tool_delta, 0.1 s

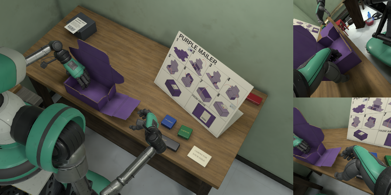R -48 1217 669, -66 66 36, 49 1 87, 61, tips 15 8 124, 21 85 125, 4 83 126, -12 83 121, -27 84 109. L -345 1287 917, 2 100 -1, -80 2 60, 62, tips 15 -9 125, 21 -85 125, 4 -85 125, -13 -86 122, -27 -88 109. Base. Camera 2103, 0 84 54, 100 0 0

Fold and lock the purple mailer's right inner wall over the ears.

R497501502500502500491t500505500i500495500m500495500r500495500l500495500 L500500506498501500503t500500500i500501500m499493502r500500500l500500500 B500500500
